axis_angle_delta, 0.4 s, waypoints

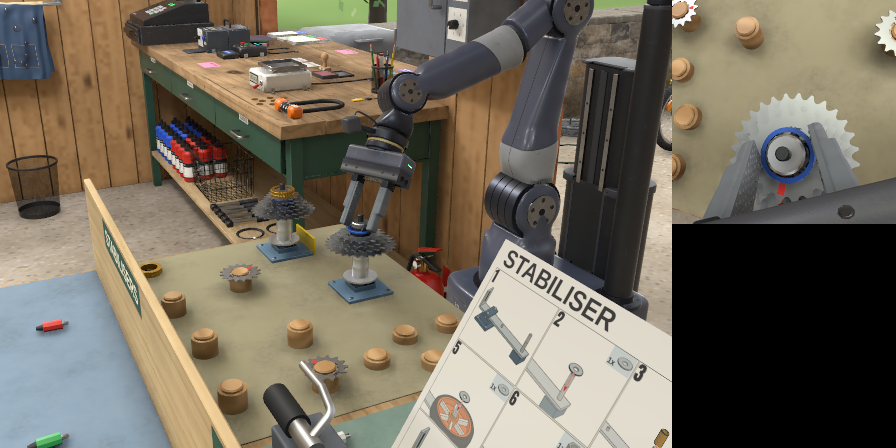R 442 47 1005, 50 26 -83, 46 -89 0, 41. Base. Camera 987 1044 1457, -42 -83 -37, -89 45 -1

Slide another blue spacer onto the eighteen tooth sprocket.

position: 0.0 0.0 -0.7; gripper: 2.3
base: 0.0 0.0 0.0
